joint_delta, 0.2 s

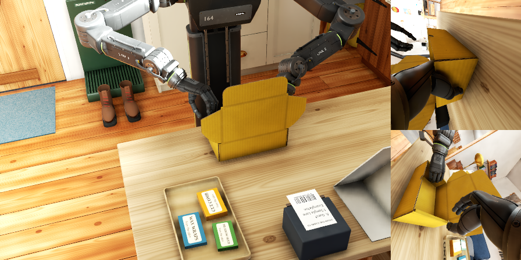R joints 78 62 -87 107 89 -27 -33, 562 -174 133, 45 11 -89, 34 90 28, 27, tips 12 20 104, 17 59 105, 4 59 105, -10 59 102, -23 61 91. L joints 64 39 -87 102 38 -36 -18, 566 51 23, 66 9 -75, -9 99 4, 3, tips 13 -31 105, 17 -47 103, 4 -47 105, -11 -47 102, -23 -47 92. Torso joints 671. Base. Camera 1597 -351 896, -78 11 -62, 19 98 -7

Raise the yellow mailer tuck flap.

R512509515494497497621499t500500500i501500500m500499500r500500500l500500500 L490497501490483510502497t505462476i500512494m499510495r501506498l500500500 B500500500
